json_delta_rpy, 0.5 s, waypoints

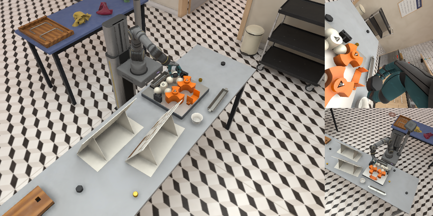R 505 -110 274, 32 -11 -94, 44 90 4, 32, tips 12 16 105, 20 61 105, 5 60 105. Base. Camera 1196 -1126 1334, -41 52 -75, 78 62 1

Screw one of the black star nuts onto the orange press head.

{"arm": {"position": {"x": 2.6, "y": 8.4, "z": -95.4}, "rotation": {"roll": 5.7, "pitch": 15.4, "yaw": 7.6}, "grip": 0.22, "thumb": {"thumb_x": 1.0, "thumb_y": 11.2, "thumb_z": -1.7}, "index": {"index_x": -0.8, "index_y": -6.3, "index_z": -1.0}, "middle": {"middle_x": 0.0, "middle_y": -4.4, "middle_z": -1.1}}, "base": {"forward": 0.1, "left": -0.2, "turn_left": 0.0}}
